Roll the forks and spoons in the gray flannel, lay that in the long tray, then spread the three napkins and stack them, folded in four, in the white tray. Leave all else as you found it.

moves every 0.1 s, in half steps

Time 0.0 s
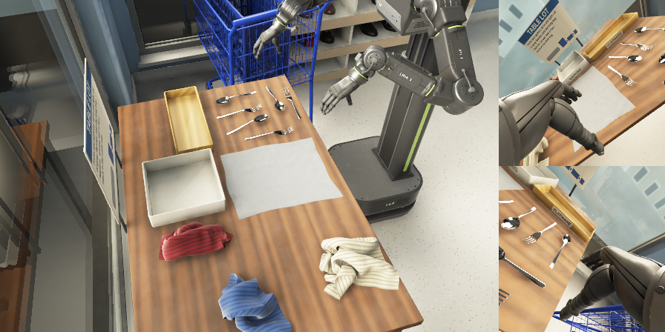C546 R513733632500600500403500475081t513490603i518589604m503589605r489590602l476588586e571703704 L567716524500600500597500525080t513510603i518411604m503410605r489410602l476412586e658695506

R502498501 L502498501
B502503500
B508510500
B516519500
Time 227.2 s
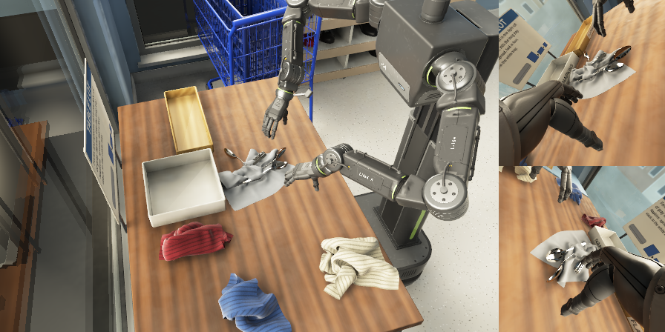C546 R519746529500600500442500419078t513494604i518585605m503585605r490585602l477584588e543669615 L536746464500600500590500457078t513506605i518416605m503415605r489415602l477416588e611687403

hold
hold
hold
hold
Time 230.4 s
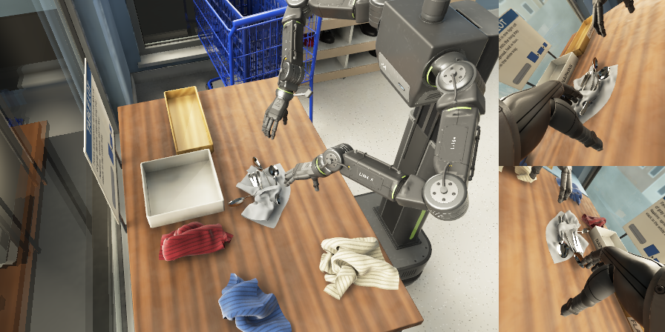C546 R519746529500600500442500419078t513494604i518585605m503585605r490585602l477584588e543669615 L536746464500600500590500457078t513506605i518416605m503415605r489415602l477416588e611687403

hold
hold
hold
hold
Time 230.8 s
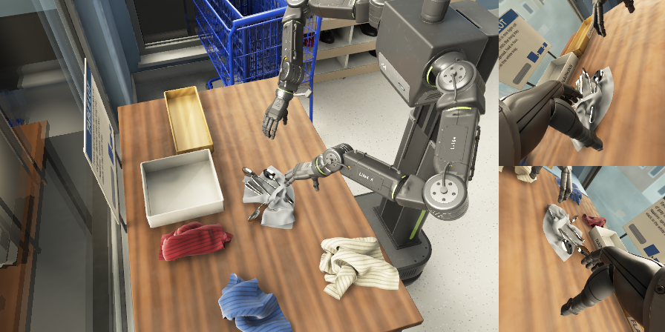C546 R519746529500600500442500419078t513494604i518585605m503585605r490585602l477584588e543669615 L536746464500600500590500457078t513506605i518416605m503415605r489415602l477416588e611687403

hold
hold
hold
hold
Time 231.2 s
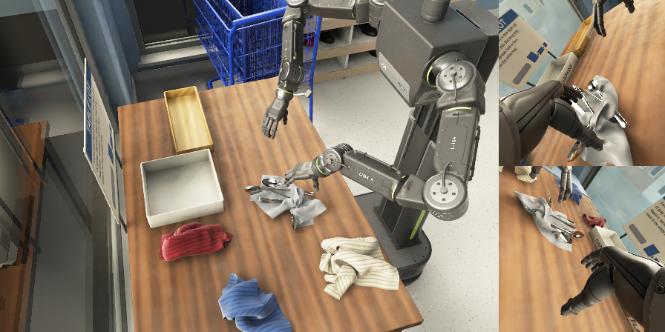C546 R519746529500600500442500419078t513494604i518585605m503585605r490585602l477584588e543669615 L536746464500600500590500457078t513506605i518416605m503415605r489415602l477416588e611687403

hold
hold
hold
hold
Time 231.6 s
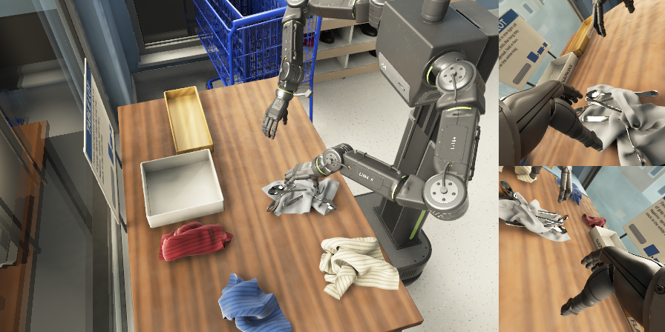C546 R519746529500600500442500419078t513494604i518585605m503585605r490585602l477584588e543669615 L536746464500600500590500457078t513506605i518416605m503415605r489415602l477416588e611687403

hold
hold
hold
hold
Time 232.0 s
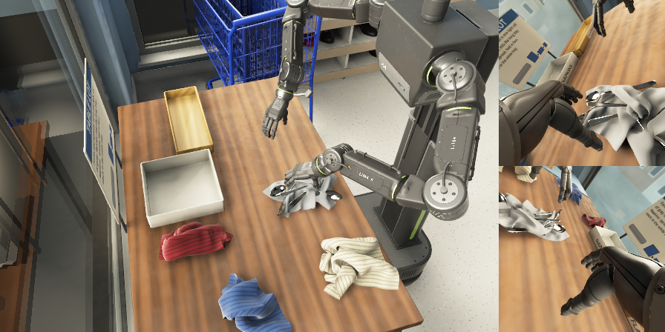C546 R519746529500600500442500419078t513494604i518585605m503585605r490585602l477584588e543669615 L536746464500600500590500457078t513506605i518416605m503415605r489415602l477416588e611687403

hold
hold
hold
hold
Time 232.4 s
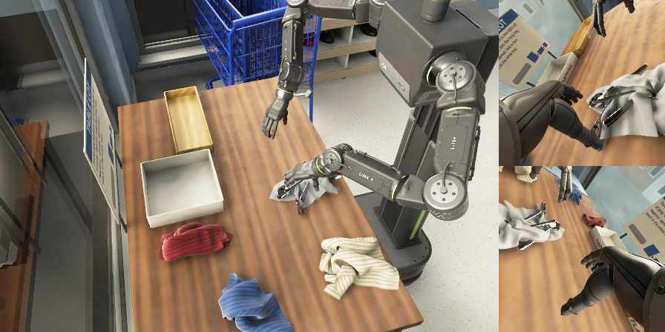C546 R519746529500600500442500419078t513494604i518585605m503585605r490585602l477584588e543669615 L536746464500600500590500457078t513506605i518416605m503415605r489415602l477416588e611687403

hold
hold
hold
hold
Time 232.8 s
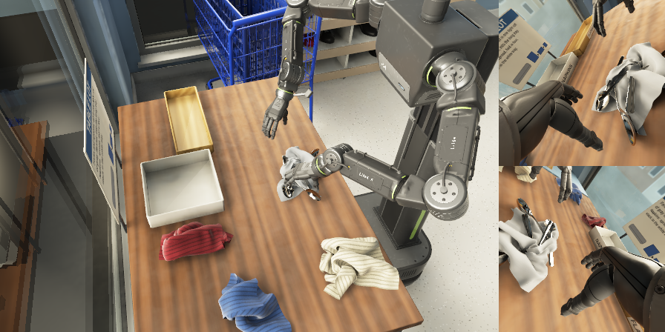C546 R519746529500600500442500419078t513494604i518585605m503585605r490585602l477584588e543669615 L536746464500600500590500457078t513506605i518416605m503415605r489415602l477416588e611687403

hold
hold
hold
hold
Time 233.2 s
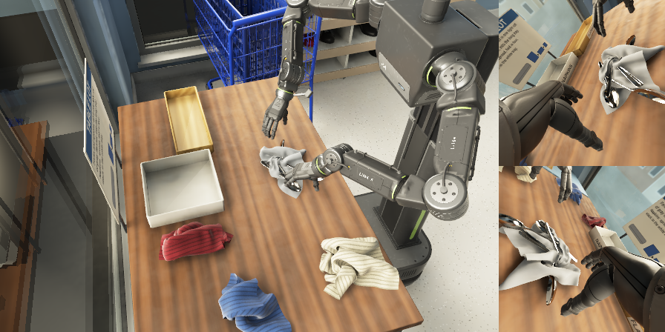C546 R519746529500600500442500419078t513494604i518585605m503585605r490585602l477584588e543669615 L536746464500600500590500457078t513506605i518416605m503415605r489415602l477416588e611687403

hold
hold
hold
hold
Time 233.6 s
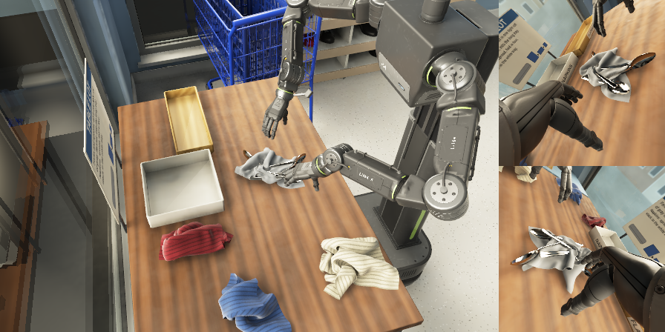C546 R519746529500600500442500419078t513494604i518585605m503585605r490585602l477584588e543669615 L536746464500600500590500457078t513506605i518416605m503415605r489415602l477416588e611687403

hold
hold
hold
hold
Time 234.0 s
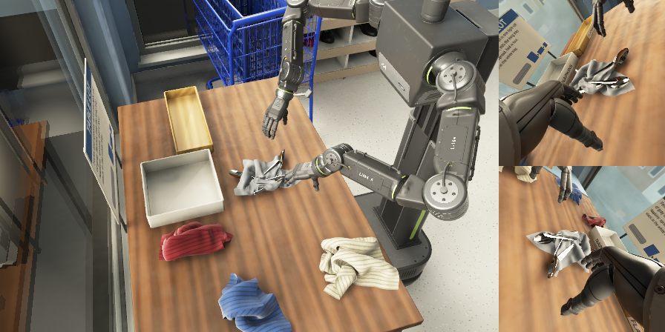C546 R519746529500600500442500419078t513494604i518585605m503585605r490585602l477584588e543669615 L536746464500600500590500457078t513506605i518416605m503415605r489415602l477416588e611687403

hold
hold
hold
hold
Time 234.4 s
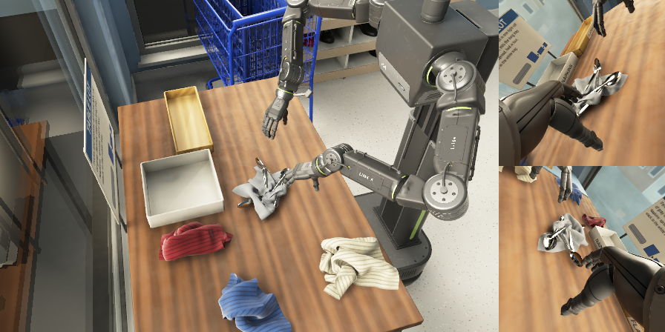C546 R519746529500600500442500419078t513494604i518585605m503585605r490585602l477584588e543669615 L536746464500600500590500457078t513506605i518416605m503415605r489415602l477416588e611687403

hold
hold
hold
hold
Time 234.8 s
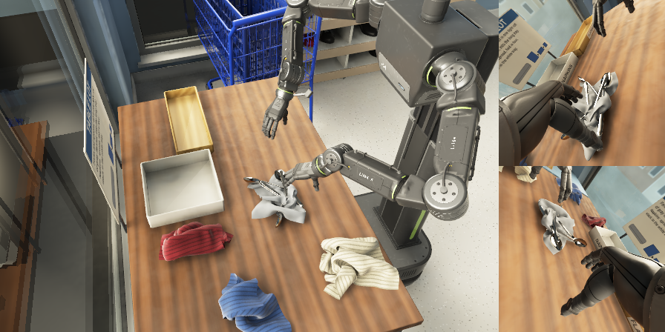C546 R519746529500600500442500419078t513494604i518585605m503585605r490585602l477584588e543669615 L536746464500600500590500457078t513506605i518416605m503415605r489415602l477416588e611687403

hold
hold
hold
hold
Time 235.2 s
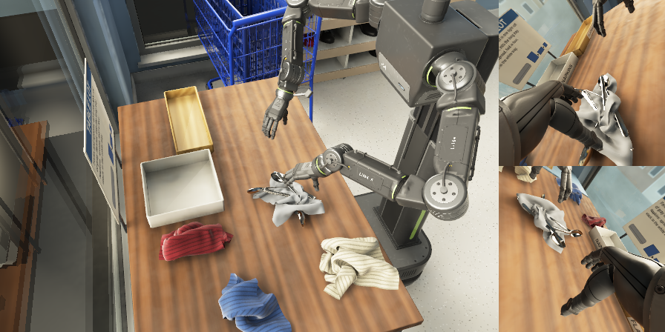C546 R519746529500600500442500419078t513494604i518585605m503585605r490585602l477584588e543669615 L536746464500600500590500457078t513506605i518416605m503415605r489415602l477416588e611687403

hold
hold
hold
hold
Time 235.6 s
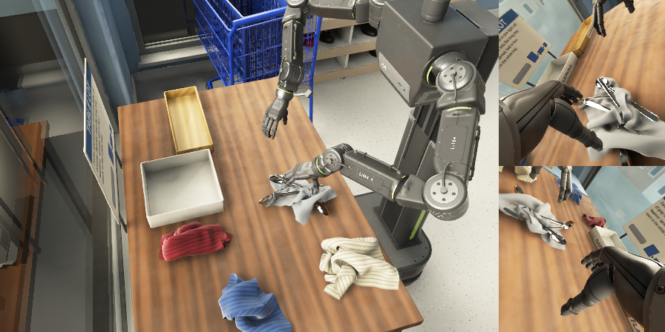C546 R519746529500600500442500419078t513494604i518585605m503585605r490585602l477584588e543669615 L536746464500600500590500457078t513506605i518416605m503415605r489415602l477416588e611687403

hold
hold
hold
hold
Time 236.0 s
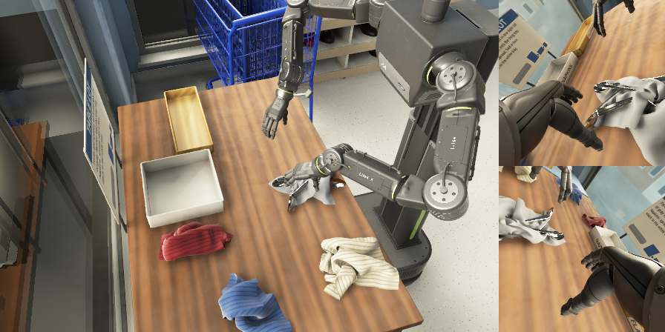C546 R519746529500600500442500419078t513494604i518585605m503585605r490585602l477584588e543669615 L536746464500600500590500457078t513506605i518416605m503415605r489415602l477416588e611687403

hold
L503500503t500501500i500499500m500499500
L511502525t500505499i500495499m500495500r500496500l500496498e490504505
L521508551
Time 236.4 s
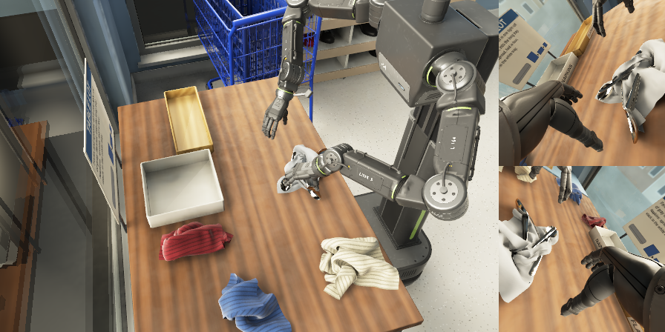C546 R519746529500600500442500419078t513494604i518585605m503585605r490585602l477584588e543669615 L537746464500600500590500457080t513507604i518414605m503414605r489414602l477416588e611687403

L534512583r500496500l500496498
L542516604
L540514604
L534512589
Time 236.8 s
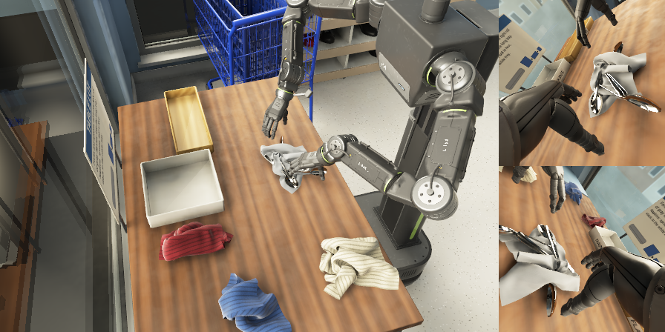C546 R519746529500600500442500419078t513494604i518585605m503585605r490585602l477584588e543669615 L542748477500600500590500457080t513511603i518411604m503411605r489410602l476412586e607694408

L523508558
hold
hold
hold
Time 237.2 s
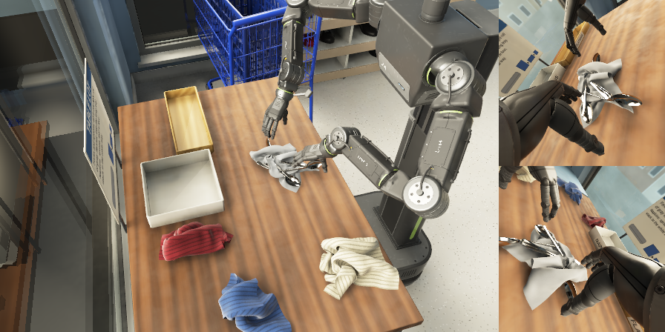C546 R519746529500600500442500419078t513494604i518585605m503585605r490585602l477584588e543668615 L545749486500600500591500458080t513511603i518411604m503411605r489410602l476412586e606699412

hold
hold
hold
hold
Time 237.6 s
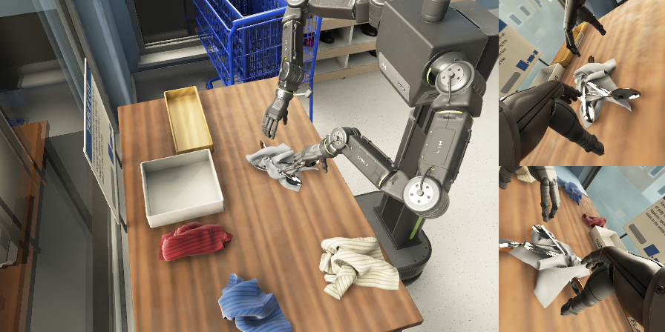C546 R519746529500600500442500419078t513494604i518585605m503585605r490585602l477584588e543669615 L545749486500600500590500457080t513511603i518411604m503411605r489410602l476412586e606699412

hold
hold
L483502513
L463504530
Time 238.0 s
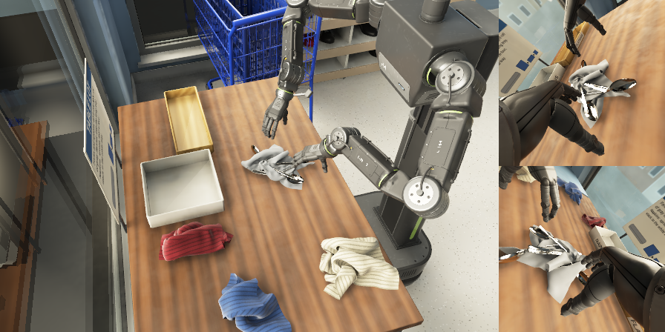C546 R519746529500600500442500419078t513494604i518585605m503585605r490585602l477584588e543669615 L545749486500600500591500457080t513511603i518411604m503411605r489410602l476412586e605699412

L438508549
L421508562
L412508570e415514573
L409508573
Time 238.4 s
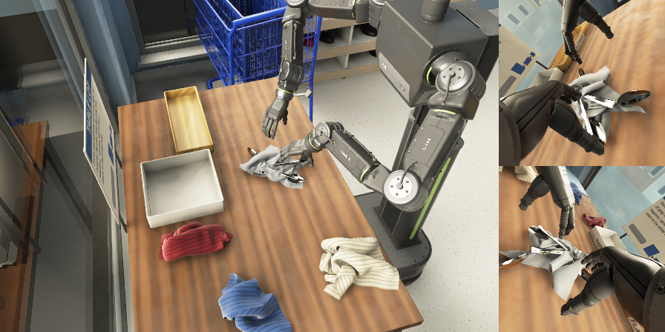C546 R519746529500600500442500419078t513494604i518585605m503585605r490585602l477584588e543669615 L533751496500600500590500457080t513511603i518411604m503411605r489410602l476412586e594702422

L407508572
L409510571
L415512567
L426518558
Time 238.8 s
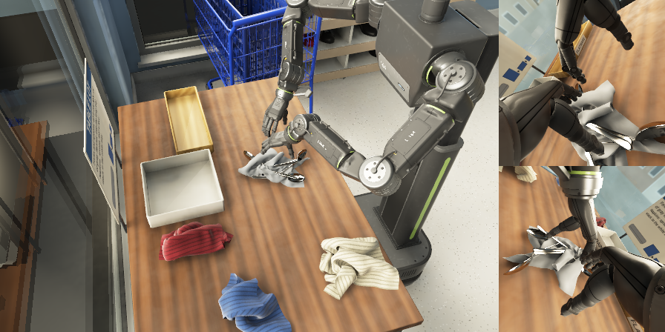C546 R519746529500600500442500419078t513494604i518585605m503585605r490585602l477584588e543669615 L517753508501600500590499457080t513511603i518411604m503411605r489410602l476412586e582703436

L451530539
L477540520
L494544506
L502540501
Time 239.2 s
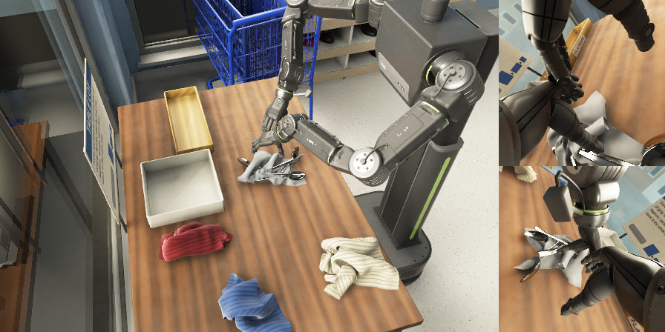C546 R519746529500600500442499419078t513494604i518585605m503585605r490585602l477584588e543669615 L511759513500600500590500457080t513511603i518411604m503411605r489410602l476412586e578705444

L503526499
hold
hold
hold
